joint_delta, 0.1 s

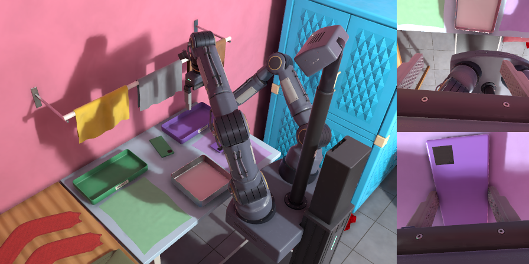R joints 5 54 12 97 -48 41 -48, 486 -149 21, 0 0 -100, 100 2 0, 70. L joints -28 3 5 73 -19 114 26, 330 184 526, 0 0 -100, 0 -100 0, 110. Torso joints 510. Base. Camera -486 996 1351, 54 -53 -65, -69 -72 2

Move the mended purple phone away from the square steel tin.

R500503498499498497501494 B500500500
